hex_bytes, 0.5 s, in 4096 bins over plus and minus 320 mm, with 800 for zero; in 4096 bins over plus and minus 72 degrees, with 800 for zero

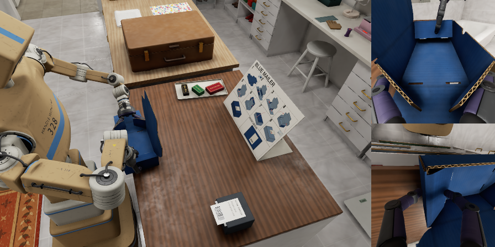R -208 959 623, 16 93 34, -33 -27 90, 44, tips 0 -30 146, 0 30 146. L -262 977 813, 33 38 -87, -93 0 -36, 126, tips 0 91 134, 0 -88 137. Base. Camera 1865, 0 75 67, 100 -1 0

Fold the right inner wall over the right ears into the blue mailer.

7FC7D485D96C8A07B4D6D8008307F88007CF7F67FF8007FD8008008000008007F8808800800800800800800
